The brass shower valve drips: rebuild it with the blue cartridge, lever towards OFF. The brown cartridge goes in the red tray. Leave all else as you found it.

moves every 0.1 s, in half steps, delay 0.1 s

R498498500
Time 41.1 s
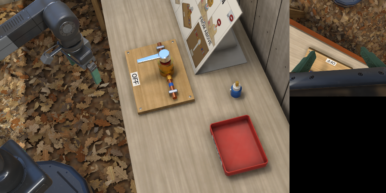C557 R421725420500600500427500569110e336666384

B503498500
R498500500 B510492500
B519483500
B529476500
B537470500
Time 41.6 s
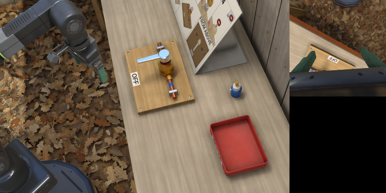C557 R428725421500600500427500569110e342666384

B542465500
B545461501
B547460501
B547461500
B545463500
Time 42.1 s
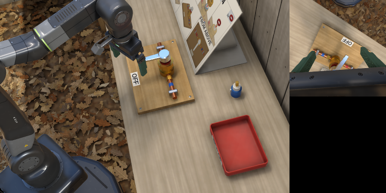C557 R460725425500600500427500569110e372666388

B540467500
B533472500
B525479500
B517486500
B507494500
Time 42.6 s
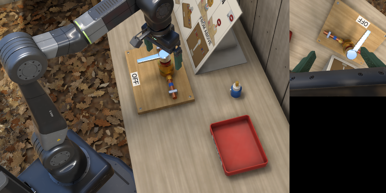C557 R485726428500600500427500569110e398666391

hold
hold
hold
hold
hold
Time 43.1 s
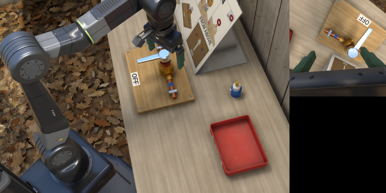C557 R485725428500600500427500569110e401666391

hold
R493506517500520500460
R487514536500542500460
R482520554500558500460
R481522560500568500500
R483518550500558500500
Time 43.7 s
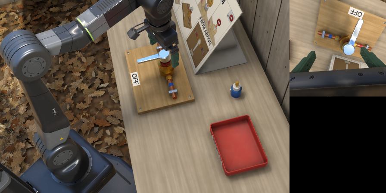C557 R483728435500600500449500586110e401666393

R487512534502542500463
R493506517502522500500
R497502506
hold
hold
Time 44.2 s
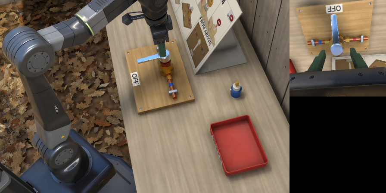C557 R481732444500600500481500598056e402666396

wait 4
R496498497
hold
hold
hold
R506514499
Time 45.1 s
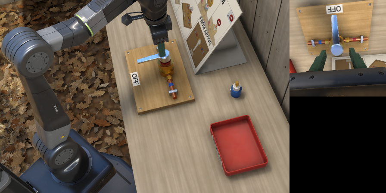C557 R480731444500600500480500598056e402666396

R514530498
R510544497
R504548499500500498500
R500540498
R500528498
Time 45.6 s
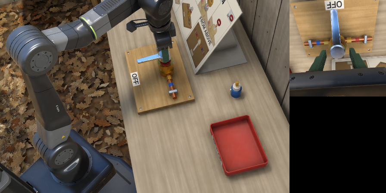C557 R483740443500600500480500598056e404667397

R498514500
hold
hold
R500498498500500500460
R500498498500500500460
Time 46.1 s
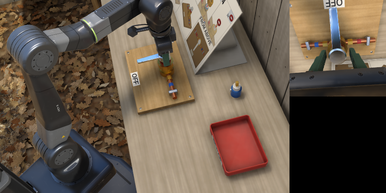C557 R483744443500600500480500598056e404667398

R498498500500500500460
hold
hold
R498500500500500500461
hold
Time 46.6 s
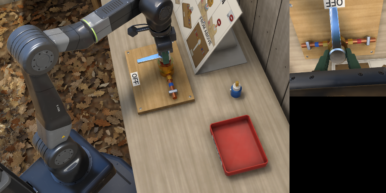C557 R483744443500600500480500598039e404667398

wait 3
R498472500
R493446505
R474442527
R452458550
R438482564
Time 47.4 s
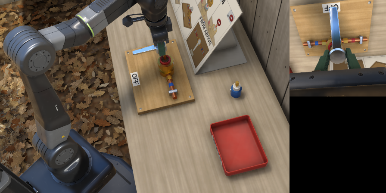C557 R479735447500600500480500598039e402667397

R434504567
R443536558
R457566542
R476586523
R491592507
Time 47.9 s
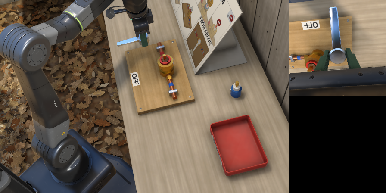C557 R465744463500600499480501598039e399667400

R498584500
R500568498
R498546498
R498526498
R498510498
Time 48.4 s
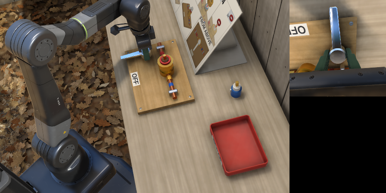C557 R464763463500600500480500598039e402668405

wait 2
R500498500
hold
R498498498
R498498498
R498500498500500500517
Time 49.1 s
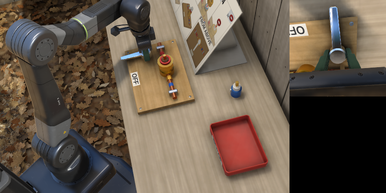C557 R464764463500600500480500598039e402668405

hold
hold
hold
hold
R500498500
R500488500
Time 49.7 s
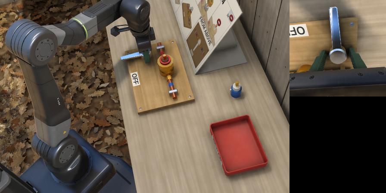C557 R464764463500600500480500598056e402668405

R500462500
R500434500
R498414498
R505406491500500500497
R520408475500500500497
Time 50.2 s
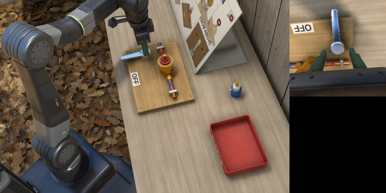C557 R464751463500600500480500598056e400667402

R539428457
R555458439
R562488432
R562514432
R551536445
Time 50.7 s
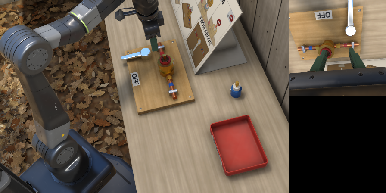C557 R476735450500600500480500598053e401666397

R524550471
R505554493
R498542500
R498526500
R498510500
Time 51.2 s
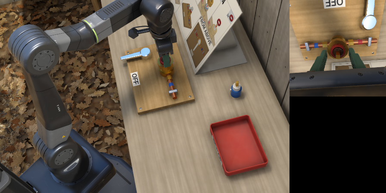C557 R483747443500600500480500598053e405667398

hold
hold
R498498500500500500460
R498498500500500500460
R498500500500500500460
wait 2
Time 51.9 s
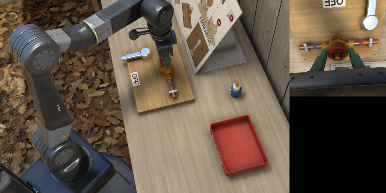C557 R483749443500600500480500598053e405667398

R498498498500500500490
R498498498500500500490
R500498500500500500490
hold
hold
hold
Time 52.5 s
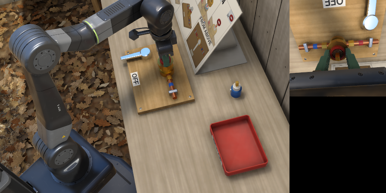C557 R483749443500600499480500598037e405667399

hold
R498474500
R496446499
R482430495
R465432493
R439462487
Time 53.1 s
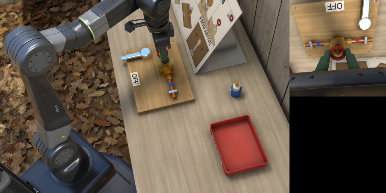C557 R480737443500600500480500598037e403667396

R421504484
R431544486
R453572489
R477586495
R492588499
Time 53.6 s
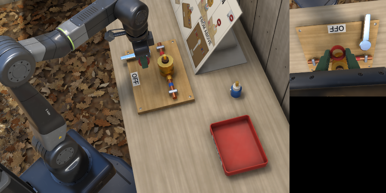C557 R464746440500600499480501598037e392664388

R498578500
R500562500
R500542500
R498526498
R498510498
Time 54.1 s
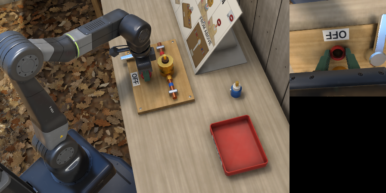C557 R464763440500600499480501598037e396665392

hold
hold
R500500500500500500517
hold
hold
hold
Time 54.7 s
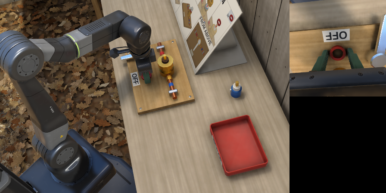C557 R464764440500600500480500598054e396665393

hold
hold
R498482500
R498456500
R500430500500514498500
R500412500500538500500
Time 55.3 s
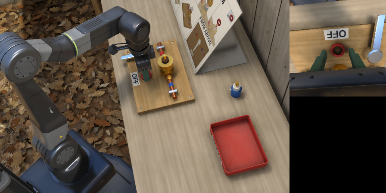C557 R464758440500600500482500598054e394665391

R506406501500560500518
R516412502500576500500
R531432507500586500500
R551458509500590500500
R563484511500590500500
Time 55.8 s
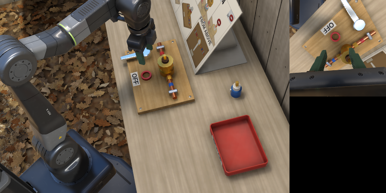C557 R469735441500600500547500588062e392664389

R565504512500590500500
R551522509500588500500
R529542506500586498500
R512554504500582498500
R502558500500578498500
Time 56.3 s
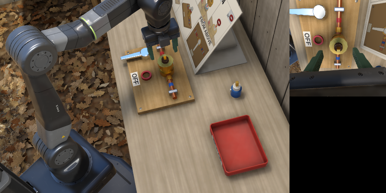C557 R483741443500600500597500523072e404667397

R498554498500570498500
R498544498500558500500
R498530500502538500460
R498514500500516500460
R498500498500504498460
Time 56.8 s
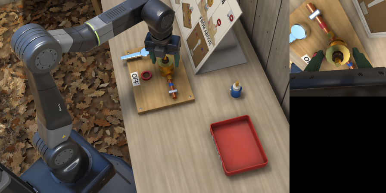C557 R483753443500600500596500471072e406668399

hold
R498498500
R498500500500500500460
R498500500500500500490
R498500500500500500490
R498500500500500500490
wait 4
R498500500500452500500
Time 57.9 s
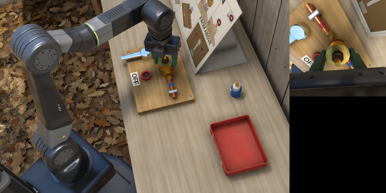C557 R483753443501600500595500470056e406668399

R498498500500404500500
R498498500500390500500
R498498500500388500500
R498498500500388500500
R498498500500388500500
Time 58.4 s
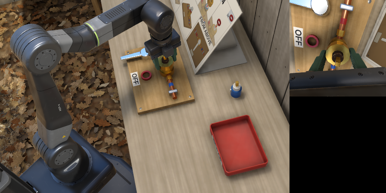C557 R483753443500600500583500556056e406668399

R498498500498388500500
R498498500498390500500
R498496500500390500500
R498496500498388500500
R498496500498388500500
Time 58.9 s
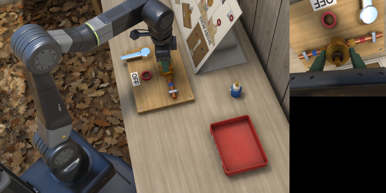C557 R483753443500600500490500600056e406668399

R498496500498388500500
R498496500498388500500
R498496500498388500500
R498496498498388500500
R498494498500388500500
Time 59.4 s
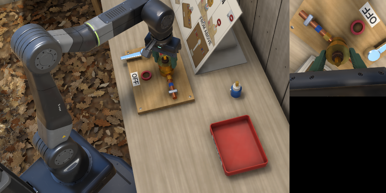C557 R483753443500600500407500538056e406668399

R498494498500390500500
R498494498500390500500
R498494500500388500500
R498494500500388500500
R498494500500388500500
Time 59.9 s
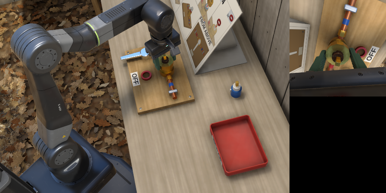C557 R483753443500600500423500437056e406668399

R498494500500388500500
R498492500500388500500
R498492500500396500500
R498492500500436500500
hold
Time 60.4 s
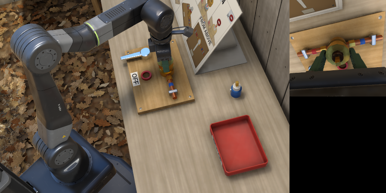C557 R483753443500600500512500401056e406668399

hold
hold
R498498500500500500500
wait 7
R498498500500500500510
R498498500500500500509
hold
hold
hold
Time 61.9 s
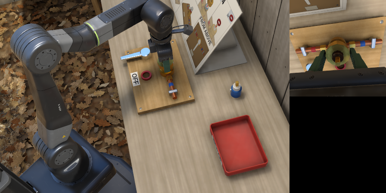C557 R483753443500600500516500401066e406668399

hold
R498500498500510500500
R500496498500552500500
R500494500500594500500
R498496500500610500500
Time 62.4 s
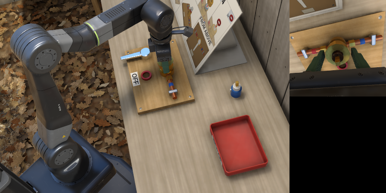C557 R483753443500600500498500400065e406668399

R498500500500610498500
R498500500500610498500
R498498500500612500500
R498498498500612500500
R500500498500612500500
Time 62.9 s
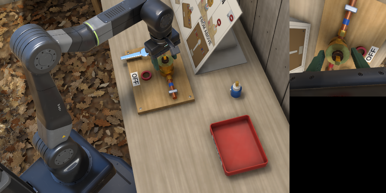C557 R483752443500600500411500454065e406668399

R500500500500612500500
R498500500500612500500
R498500500500610500500
R498500500500610500500
R498500500500612500500
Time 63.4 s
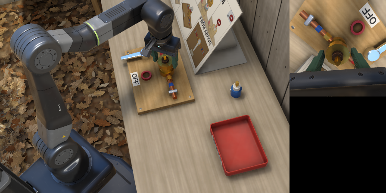C557 R483753443500600500417500556065e406668399

R498500498500612500500
R498498498500612498500
R498498500500612498500
R498500500500610500500
R500500500502610500500
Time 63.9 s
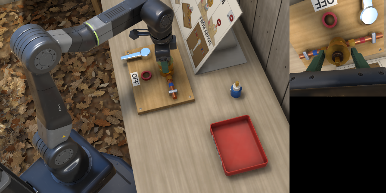C557 R483753443500600500511500599065e406668399

R500500500502612500500
R498498498500612500500
R498500498500610500500
R498500500500610500500
R498500500500612500500
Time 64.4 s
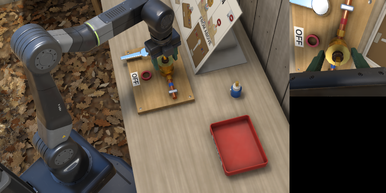C557 R483753443500600500592500538065e406668399

R498498500500602500460
R498498500500558500460
R500498498500518498460
R500500498500502498460
R498500500500488500490
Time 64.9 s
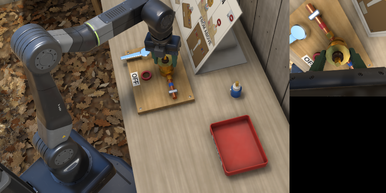C557 R483753443500600500595500470055e406668399

R498498500500448500490
R498498500500406500490
R498498500500390500500
R498498500500390500500
R498498500500388500500
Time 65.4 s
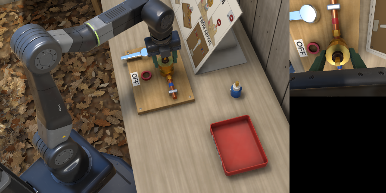C557 R483753443500600500596500529055e406668399

R498498500500388500500
R498496500500388500500
R498496500500388500500
R498496500500390500500
R498496500500390500500
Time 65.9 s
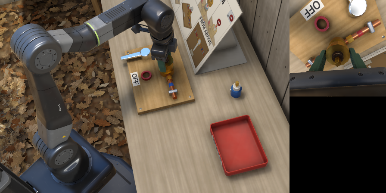C557 R483753443500600500519500598055e406668399

R498496500500388500500
R498496500500388500500
R498496500500388500500
R498494500500388500500
R498494500500388500500
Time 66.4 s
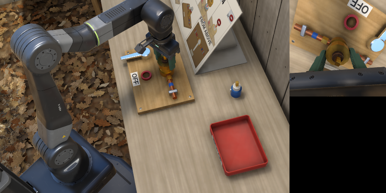C557 R483753443500600500423500564055e406668399

R498494500500388500500
R498494500500388500500
R498494500500390500500
R498494500500390500500
R498494500500388500500
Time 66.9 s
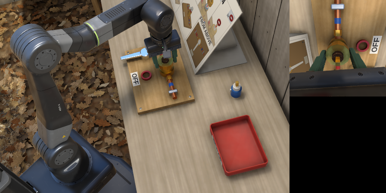C557 R483753443500600500407500463055e406668399

R498492500500388500500
R498492500500388500500
R498492500500388500500
R498492500500400500500
R498492500500442500500
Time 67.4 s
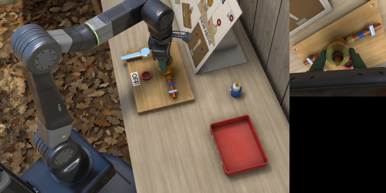C557 R483753443500600500489500401055e406668399

R498492500500482500500
hold
hold
R498498500
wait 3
R498498500500500500510
R498498500500500500509
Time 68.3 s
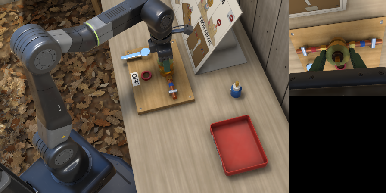C557 R483753443500600500515500401055e406668399

hold
hold
R498500498500506500500
R498498498500542500500
R498494500500586500500
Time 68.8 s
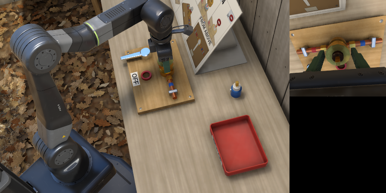C557 R483753443500600500509500400064e406668399

R498494500500608500500
R498498500500612500500
R498500498500612500500
R498500498500610500500
R500500500500610500500
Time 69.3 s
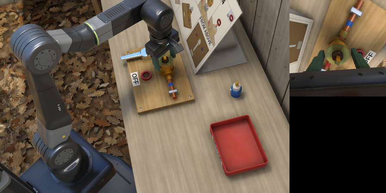C557 R483752443500600500419500441064e406668399

R500500500500612500500
R498500500500612500500
R498498500500612500500
R498498500500610500500
R498500498500610500500
